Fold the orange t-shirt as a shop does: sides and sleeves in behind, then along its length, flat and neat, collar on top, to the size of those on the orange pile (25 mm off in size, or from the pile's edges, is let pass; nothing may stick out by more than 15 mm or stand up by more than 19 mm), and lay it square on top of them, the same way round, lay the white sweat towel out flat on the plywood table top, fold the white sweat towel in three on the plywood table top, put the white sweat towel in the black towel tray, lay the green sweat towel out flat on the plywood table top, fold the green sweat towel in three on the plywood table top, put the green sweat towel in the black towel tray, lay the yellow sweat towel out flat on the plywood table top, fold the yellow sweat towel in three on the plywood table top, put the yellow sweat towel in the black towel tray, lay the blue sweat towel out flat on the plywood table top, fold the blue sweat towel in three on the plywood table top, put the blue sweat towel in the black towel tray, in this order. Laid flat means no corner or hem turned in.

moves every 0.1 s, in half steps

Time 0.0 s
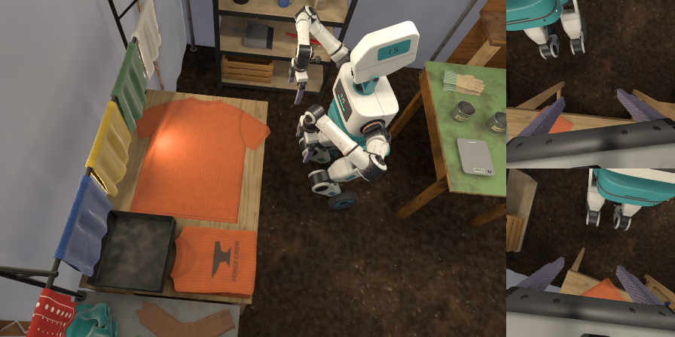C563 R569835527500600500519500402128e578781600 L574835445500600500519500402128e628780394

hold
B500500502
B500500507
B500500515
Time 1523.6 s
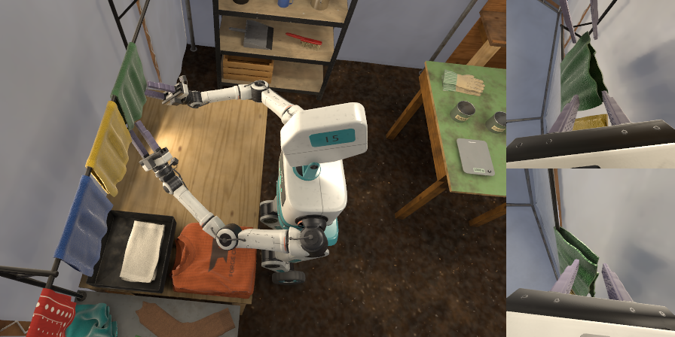C563 R405768468434434465429570503053e524810505 L403765422447442561428569503056e496811332

R498500501 L498502501
R498502501500500500497
L498500501
R497502499500500500497
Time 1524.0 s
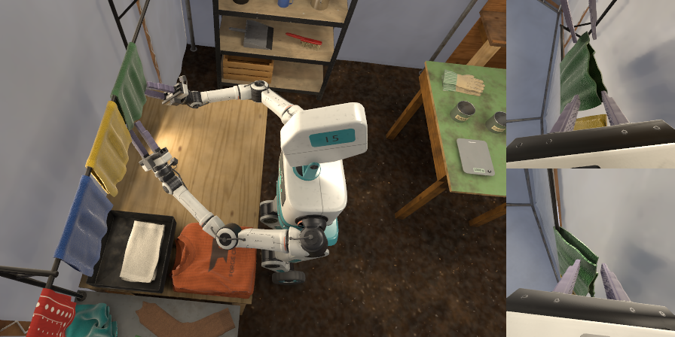C563 R405768468434434465429570503047e523810505 L402765422447442561428569503053e496811333

L498502501500500500497
R498500501500500500497
R500500500 L498502501500500500497
R500502500500500500497
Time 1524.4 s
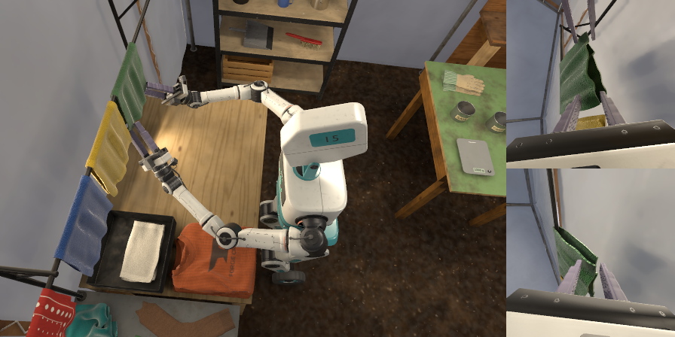C563 R404768468434434465429570503041e523810505 L402766422447442561428569503047e496811333

L500500500500500500497
R500500500500500500497
L499500498500500500497
R500500500500500500497
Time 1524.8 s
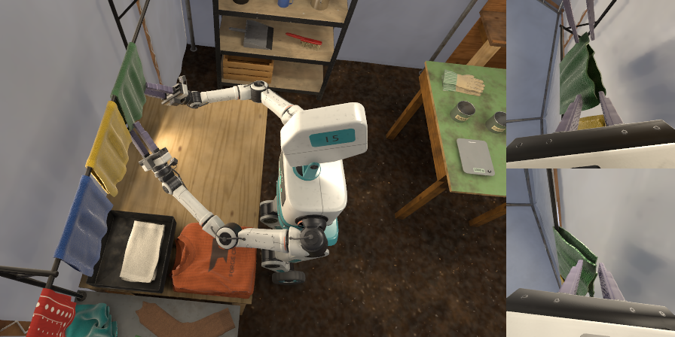C563 R404769468434434465429570503035e523810505 L402766422447442562428569503041e496811333

L500500500500500500497
R500500500500500500497
L500500500500500500497
R500500500500500500497
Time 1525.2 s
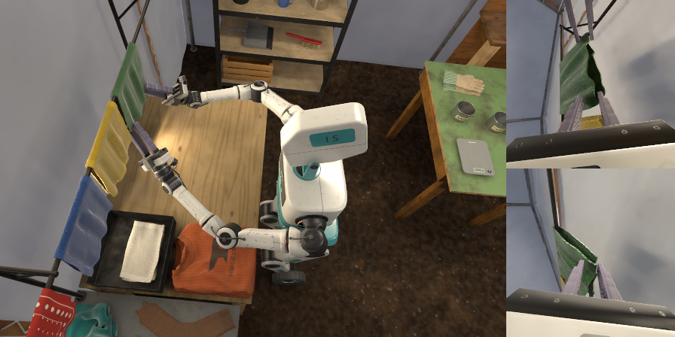C563 R404769468434434465429570503029e523810505 L402766422447442562428569503035e496811333

L500500500500500500497
R500500500500500500497
L500500500500500500497
R500500500500500500497
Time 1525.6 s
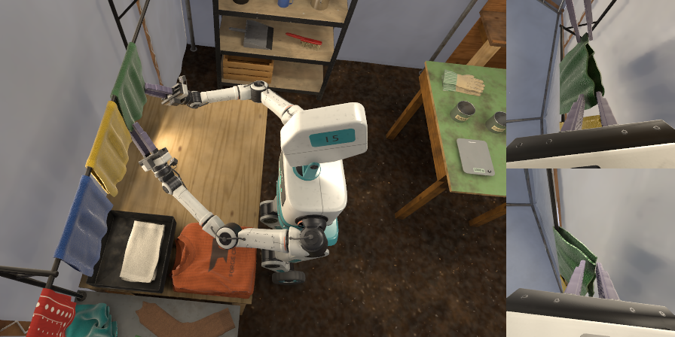C563 R404769468434434465429570503023e523810505 L402766422447442562428569503029e496811333

L500500500500500500497
R500500500500500500497
L500500500500500500497
R500500500500500500497
